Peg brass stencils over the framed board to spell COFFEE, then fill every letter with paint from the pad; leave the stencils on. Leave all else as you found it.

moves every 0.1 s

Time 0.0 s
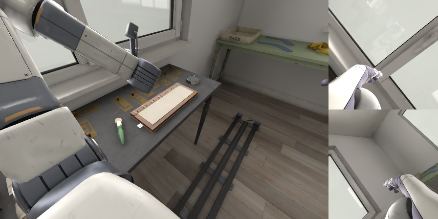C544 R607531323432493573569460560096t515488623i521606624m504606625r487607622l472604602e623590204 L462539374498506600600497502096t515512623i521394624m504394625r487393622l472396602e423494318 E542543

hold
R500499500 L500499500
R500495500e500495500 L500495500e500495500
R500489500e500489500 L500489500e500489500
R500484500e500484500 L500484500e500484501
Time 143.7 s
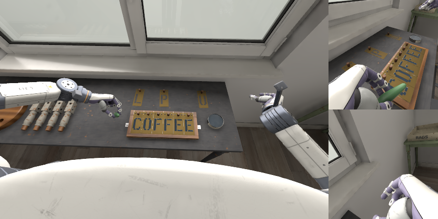C561 R610618338485564575598500520021t515522624i515572625m506543574r490540566l478539560e627595222 L442638325536581453429491430015t515469624i524440626m505439625r490457556l478458551e369550277 E504560

L495503501509516506500
L496503501509515505500
L496503501510515505500
L496502500510516505500
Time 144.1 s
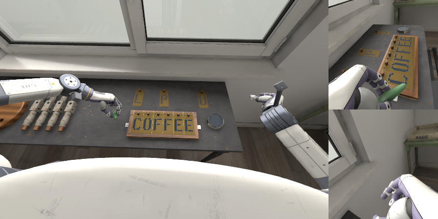C561 R610618338485564575598500520021t515522624i515572625m506543574r490540566l478539560e627595222 L439639325519589459416493447015t515469624i524440626m505439625r490457556l478458551e370550279 E504560

L495502500510516504500
L495503500511515504500
L495503500511515503500
L495503500511515502500
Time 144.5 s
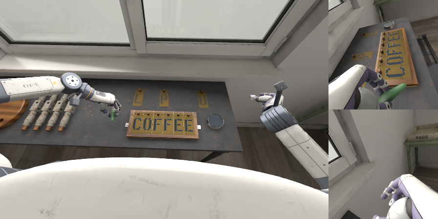C561 R610618338485564575598500520021t515522624i515572625m506543574r490540566l478539560e627595222 L437641326506595470406495466015t515469624i524440626m505439625r490457556l478458551e370550280 E504560

L494503500511516502500
L494504499511516502500
L494504499511516501500
L494504499511515500500
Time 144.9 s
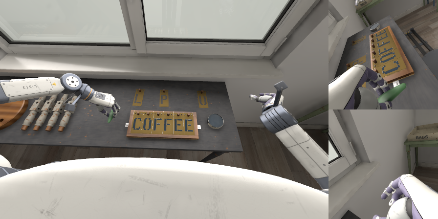C561 R610618338485564575598500520021t515522624i515572625m506543574r490540566l478539560e627595222 L434643326498599486401496488015t515469624i524440626m505439625r490457556l478458551e370550279 E504560

L494504500511515499500
L494504499511515498500
L494505500511515498500
L495505499511516498500
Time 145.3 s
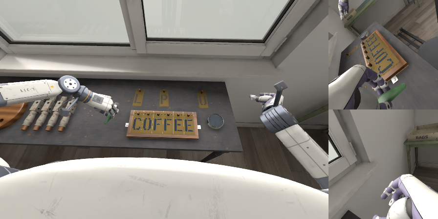C561 R610618338485564575598500520021t515522624i515572625m506543574r490540566l478539560e627595223 L432644327499600503401499511015t515469624i524440626m505439625r490457556l478458551e369551276 E504560

L495505499510516497500
L495505499510515497500
L495506500509513497500
L495509500507510497500
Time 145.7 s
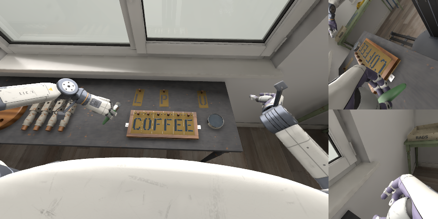C561 R610618338485564575598500520021t515522624i515572625m506543574r490540566l478539560e627595222 L430647327505598517405499532015t515469624i524440626m505439625r490457556l478458551e368553275 E504560

L495517501504506498500
L496527501
L498529500e507509513
L499526500
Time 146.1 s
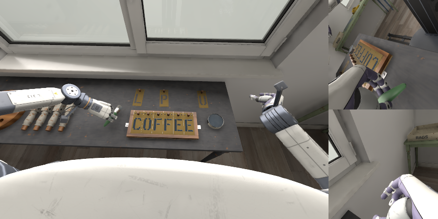C561 R610618338485564575598500520021t515522624i515572625m506543574r490540566l478539560e627595222 L428656327508598520407500537015t515469624i524440626m505439625r490457556l478458551e370556278 E504560

L499518500
L500512499
L500505500
Li497514495m501508497
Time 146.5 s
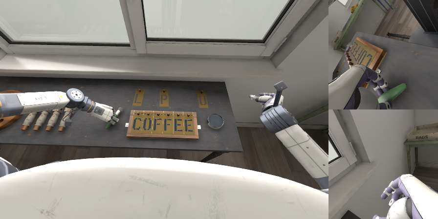C561 R610618338485564575598500520021t515522624i515572625m506543574r490540566l478539560e627595223 L428662327508598520407500537015t515469624i524440626m505439625r490457556l478458551e371559280 E504560

hold
hold
Lt501489497i498507497m499504498
Lt500499500i500499500m499500500
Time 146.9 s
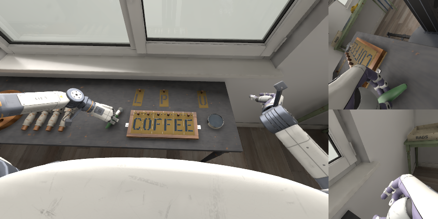C561 R610618338485564575598500520021t515522624i515572625m506543574r490540566l478539560e627595222 L428662327508598520407500537015t515470624i524441626m507439625r490457556l478458551e371559280 E504560

L500499500t500502500i500498500m499498500
Lt500504500i500496500m500496500
Lt500509500i500488500m500490500r500501502l500501501
L500499500t500520500i499480500m500479500r500503503l500502504
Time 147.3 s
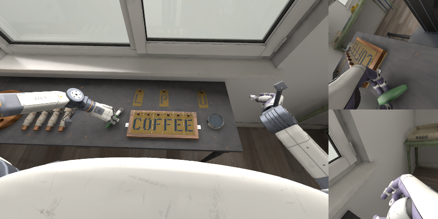C561 R610618338485564575598500520021t515522624i515572625m506543574r490540566l478539560e627595222 L428662327508598520407500537026t515475625i524434626m506433625r490457556l478459552e371559280 E504560

L500498500t500517499i500481499r500501505l500501503
L500495500r500501503l501501506
L500486499t500503500i500496500r500499504l501501504
L499476499r500500504l501501504
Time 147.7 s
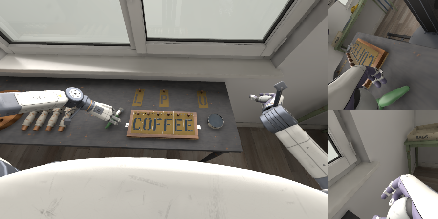C561 R610618338485564575598500520021t515522624i515572625m506543574r490540566l478539560e627595222 L428659327508598520407500537060t515491624i524416625m506416625r490459561l479461558e371557279 E504560

L497466498
L495459495r500500502
L492456492r500500502
L490457490r500501501
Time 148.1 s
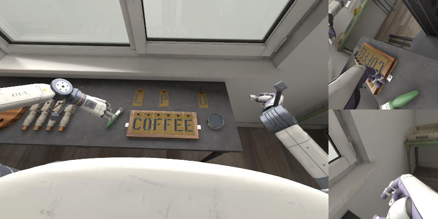C561 R610618338485564575598500520021t515522624i515572625m506543574r490540566l478539560e627595222 L426643325508598520407500537060t515491625i524416626m506416625r490459565l479461560e366551269 E504560

L488459489r500501501
L487463489
L490471491
L493481494
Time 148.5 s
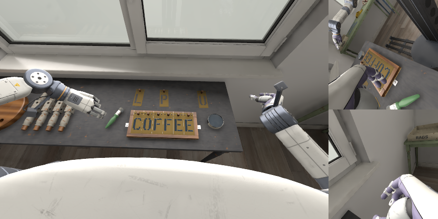C561 R610618338485564575598500520021t515522624i515572625m506543574r490540566l478539560e627595223 L421627321508598521407500536060t515491625i524416626m506416625r490460566l479461560e363548257 E504560

L497491497
hold
hold
hold
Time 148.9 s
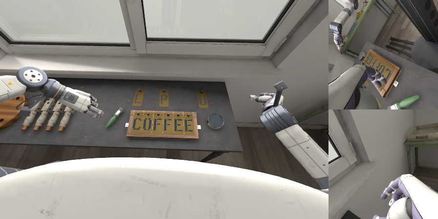C561 R610618338485564575598500520021t515522624i515572625m506543574r490540566l478539560e627595222 L420625320508598520407500537060t515491625i524416626m506416625r490460566l479461560e362548255 E504560

hold
hold
hold
hold
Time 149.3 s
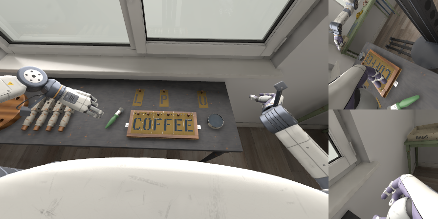C561 R610618338485564575598500520021t515522624i515572625m506543574r490540566l478539560e627595223 L420625320508598520407500537060t515491625i524416626m506416625r490460566l479461560e362548255 E504560

hold
hold
hold
hold
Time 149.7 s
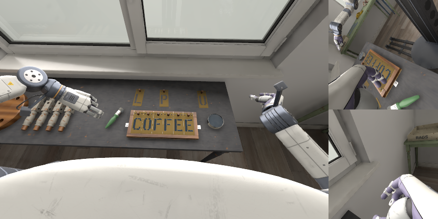C561 R610618338485564575598500520021t515522624i515572625m506543574r490540566l478539560e627595222 L420625320508598520407500537060t515491625i524416626m506416625r490460566l479461560e362548255 E504560

done
